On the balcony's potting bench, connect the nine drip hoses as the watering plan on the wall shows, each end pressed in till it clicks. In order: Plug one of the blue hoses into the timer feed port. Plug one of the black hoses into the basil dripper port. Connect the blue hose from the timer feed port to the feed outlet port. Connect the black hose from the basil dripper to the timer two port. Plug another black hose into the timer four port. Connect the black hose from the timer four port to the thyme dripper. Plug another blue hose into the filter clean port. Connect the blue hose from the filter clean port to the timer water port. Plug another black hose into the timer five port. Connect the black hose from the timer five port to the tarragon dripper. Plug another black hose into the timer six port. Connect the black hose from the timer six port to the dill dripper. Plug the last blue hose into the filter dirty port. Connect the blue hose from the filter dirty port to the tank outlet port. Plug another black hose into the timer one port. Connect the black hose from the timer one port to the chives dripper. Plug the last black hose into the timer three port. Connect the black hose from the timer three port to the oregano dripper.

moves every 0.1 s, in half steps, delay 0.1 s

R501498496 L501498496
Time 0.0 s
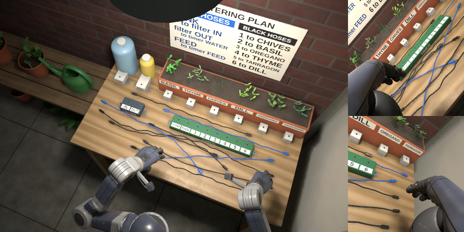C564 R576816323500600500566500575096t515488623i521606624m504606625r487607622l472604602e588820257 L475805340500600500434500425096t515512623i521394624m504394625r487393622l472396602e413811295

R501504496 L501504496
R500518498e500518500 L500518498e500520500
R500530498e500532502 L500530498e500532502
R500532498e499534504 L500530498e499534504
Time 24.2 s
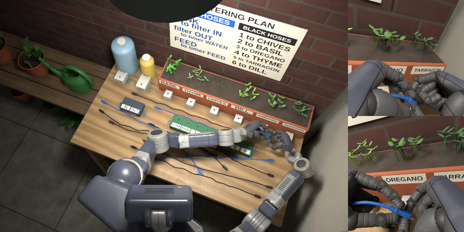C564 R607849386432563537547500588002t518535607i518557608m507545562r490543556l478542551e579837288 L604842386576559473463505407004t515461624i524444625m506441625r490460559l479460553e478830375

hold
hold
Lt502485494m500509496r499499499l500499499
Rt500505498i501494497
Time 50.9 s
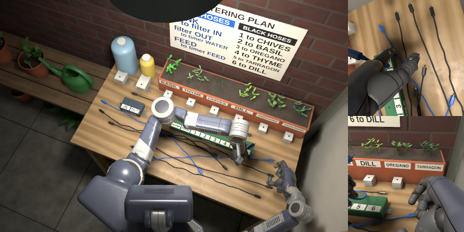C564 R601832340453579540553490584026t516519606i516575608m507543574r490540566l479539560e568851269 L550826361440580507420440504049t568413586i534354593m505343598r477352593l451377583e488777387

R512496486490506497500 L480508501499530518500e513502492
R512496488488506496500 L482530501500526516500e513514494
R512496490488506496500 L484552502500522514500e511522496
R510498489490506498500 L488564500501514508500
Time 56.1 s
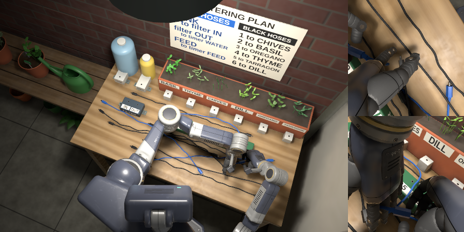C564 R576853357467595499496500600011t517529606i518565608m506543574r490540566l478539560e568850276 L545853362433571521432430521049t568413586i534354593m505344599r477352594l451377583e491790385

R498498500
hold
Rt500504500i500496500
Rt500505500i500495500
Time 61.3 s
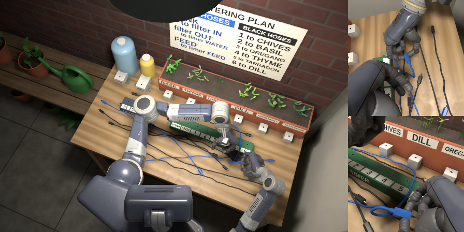C564 R574856358453587515520494598002t518535606i518557608m506545563r490543556l478542551e559855270 L547826365462589475408461503039t515483624i524430625m506428625r490460566l478461559e468786394

R496496499504514511500 L503506505483476479500t500496499i500504499m500505499r500500499l501500499
R496494499504514511500 L503506505483476479500t500495500i500501500m500502500r499500500l501500500
R496494497504514511500 L503508505483474479500t500494500i500502500m500502500r500500499e452538499
R496496497504514511500 L503508505483474479500t500498500i500499500m500499500r500500501l500500501
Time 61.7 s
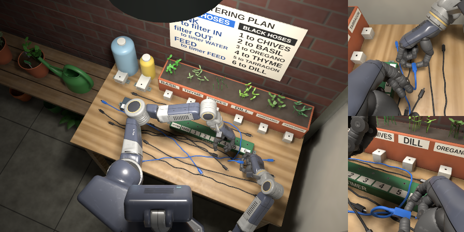C564 R573855358448582523531493595002t518535606i518557608m506545563r490543556l478542551e556856268 L548828366483589457404476489030t515477624i524432625m506432625r490460566l479461559e458795395

R496494497504514511500 L503506505481476481500t500497500i500501500m500501500r501500500
R496494499504514511500 L503506505481476481500t500499500i500499500m500499500
R496496499505514509500 L501508504483474479500
R496496497505514509500 L502510502483474479500r499500500
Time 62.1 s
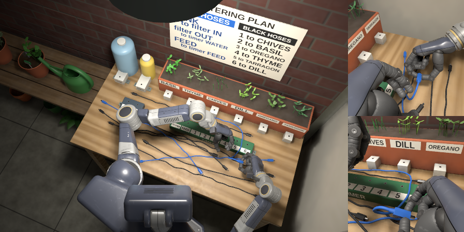C564 R573853358444577533543493590002t518535606i518557608m506545563r490543556l478542551e551858265 L551830367509582443405490470028t515474624i524432625m506432625r491460566l479461560e445808392

R496494497504514511500 L502510502483476479500
R496494497504516511500 L504508503483476479500
R496496497504514511500 L504508503483474481500e466546471
R496496497504514511500 L504510501483474481500e469546467
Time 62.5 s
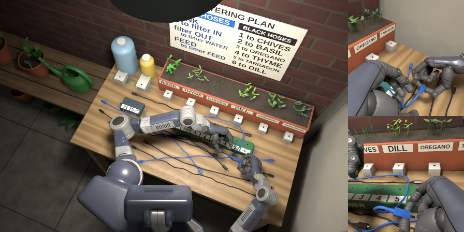C564 R572852358443571540552494585002t518535606i518557608m506545563r490543556l478542551e548859263 L552831368530572437411498455028t515474624i524432625m506431625r490460566l479461560e439817387

R496494497504514511500 L504510501483476479500e472552459
R496496497504514511500 L504510501483476479500
R496496499505514509500 L504510501483474481500
R494496497505514509500 L509512497483474481500
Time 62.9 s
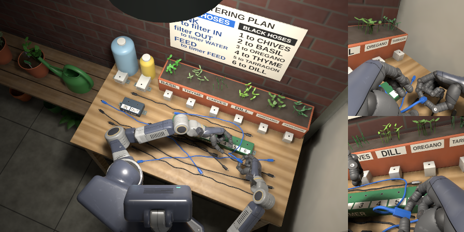C564 R571851359442565549561496579002t518535606i518557608m506545563r490543556l478542551e544859260 L554833369553557436421504439028t515474624i524432625m506431625r490460566l479461560e432828378

R496494497504514511500 L515514492485478481500
R496494497504514511500 L527516480490486488500
R496496497504514511500 L539516470495494495500
R496498497503510509500 L541516468498498498500
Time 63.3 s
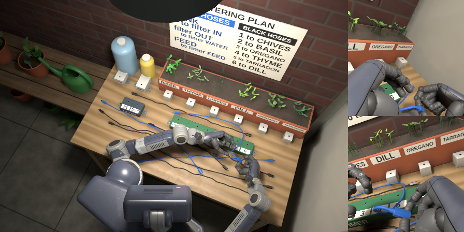C564 R570850359443559557570498572002t518535606i518557608m506545563r490543556l478542551e539859258 L559836366567544440431506428028t515474624i524432625m506431625r490460566l479461560e432839367

R498496498503508505500 L533514473
L519508483
R498498500
hold
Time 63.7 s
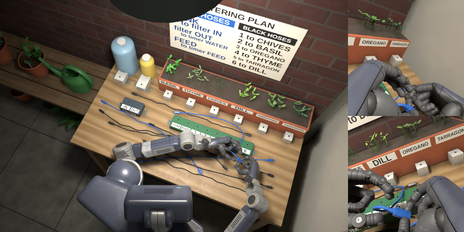C564 R570849359444556561573500568002t518535606i518557608m506545563r490543556l478542551e537860256 L566838362567543440431506428028t515474624i524432625m506431625r490460566l479461560e438843366

hold
hold
hold
hold
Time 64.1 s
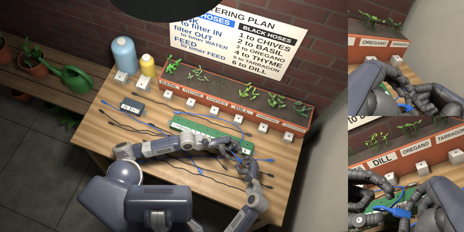C564 R570850359444556561573500568002t518535606i518557608m506545563r490543556l478542551e537860256 L566838362567543440431506427028t515474624i524432625m506431625r490460566l479461560e438843366

R501500496t500506498i501493496 L501498496
hold
hold
hold
hold
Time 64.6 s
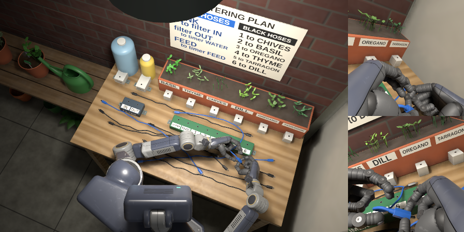C564 R570850359444556561573500568002t517534606i518557608m506545563r490543556l478542551e537860256 L566838361567543440431506427028t515474624i524432625m506431625r490460566l479461560e439843366

hold
L503510496502500500500t500499500e501498506
L507522493504500503500t500494499i500502500m500502500r500500499l500500499
L509526491504502503500t500497500m500503500r501500500
L507524491504502503500t500498500i500501500m500501500
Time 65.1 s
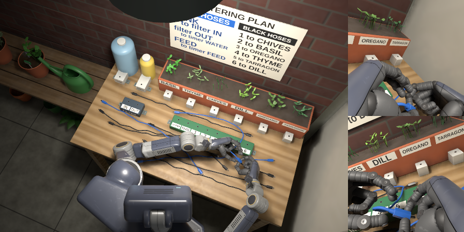C564 R570850359444556561573500568002t517534606i518557608m506545563r490543556l478542551e537860256 L567841361567544440431507428026t515473624i524432625m506431625r490460566l479461560e439843366

L503516492t500494499i500503500m500503499r500499498l500500499
Lt500499500i500500501m500501500r499500500l500500501
Lt500496499i500502500m500503500r499500499l501500500
Lt500501500m501500500r500500501
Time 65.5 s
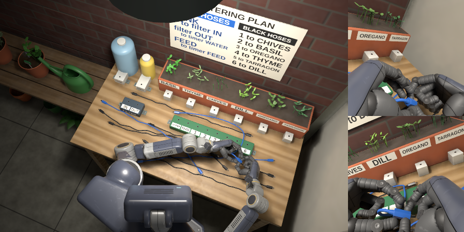C564 R570850359444556561573500568002t517534606i518557608m506545563r490543556l478542551e537860256 L568844360566546441431507428019t515468624i524434626m506435625r490460565l478461559e440844365

Lt500503501r500500501
Lr500500502l500500501
hold
Lm499500501
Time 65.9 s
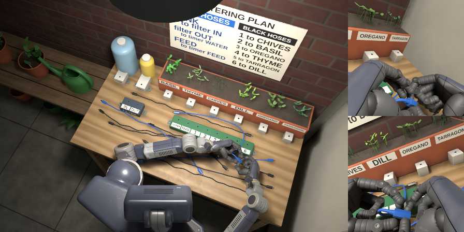C564 R570850359444556561573500568002t517534606i518557608m506545563r490543556l478542551e537860256 L568844360566546441431507428020t515470624i524436625m507435625r490460566l479461559e440844365

hold
hold
hold
L498502498
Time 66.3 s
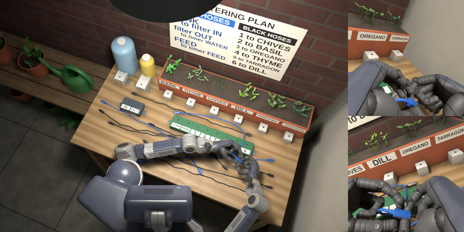C564 R570850359444556561573500568002t517534606i518557608m506545563r490543556l478542551e537860256 L568844360566546441431507428021t515471625i524436625m506435626r490460566l479461560e440844365

hold
hold
hold
Lt500498500m500501500
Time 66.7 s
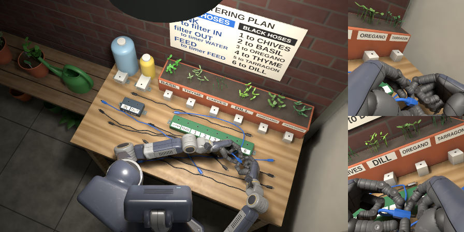C564 R570850359444556561573500568002t517534606i518557608m506545563r490543556l478542551e537860256 L568845360566546441431507428021t515471625i524436625m506435626r490460566l479461560e440844365

Lt500494500i500504500m500506500
hold
Lt500494499i500504500m500506499
Li500505500m500504499
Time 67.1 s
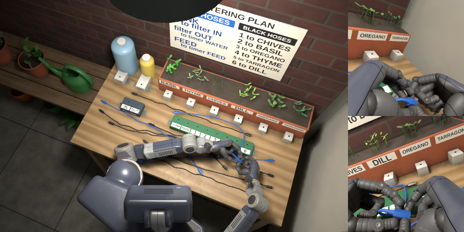C564 R570850359444556561573500568002t517534606i518557608m506545563r490543556l478542551e537860256 L568845360566546441431507428013t515467625i524438625m506439626r490460566l479461560e440844365

Lt500499500i500499500m500501500r500500499
Lt500494498i500501499m500502499l500500499
Lt501487496i499504498m500505498r500500497l501500497
Lt501485495i499507498m500506497r500500497
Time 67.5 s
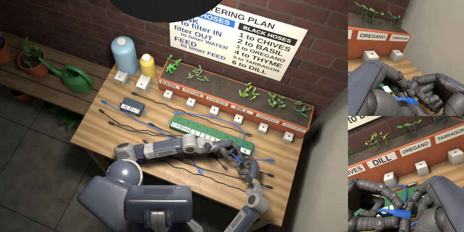C564 R570850359444556561573500568002t517535606i518557608m506545563r490543556l478542551e537860256 L568845360566546441431507428008t515464624i524440625m506442625r490460566l479461560e440844365

L500498500t501489497i499504499m500504498r500500497l501499497
Li499504499r500500497l501500497
Lm500504499r500500497
Lt501487495i499505498m500505498r500500497l500500498
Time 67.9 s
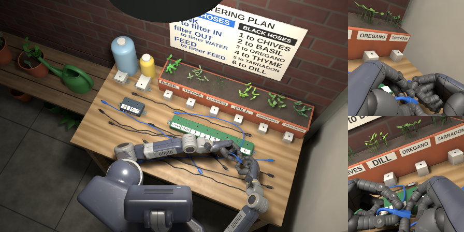C564 R570850359444556561573500568001t517535606i518557608m506545563r490543556l478542551e537860256 L568845360566546440430507428004t516462624i523442625m506444624r490460562l479461556e440844365

Lt501485494i499507498m500507497r500499497l500500498
Lt501484494l500500498
Lr500499497l500499498
Rt501506497
